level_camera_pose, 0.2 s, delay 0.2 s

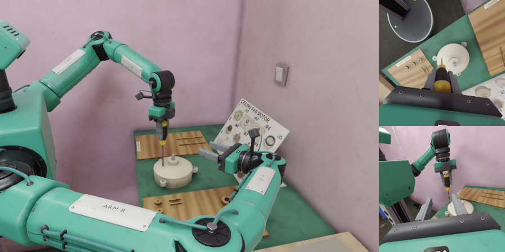R 69 388 693, -80 3 60, 60 0 80, 50. L -93 418 851, -1 100 0, 46 0 89, 29. Base. Camera 651, 1 41 91, 100 -2 0
R517597423420503560560500580050 L477604463499600500546500589029 B500500500

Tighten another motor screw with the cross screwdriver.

R517597423420503561561500580050 L475604477499600501457499591019
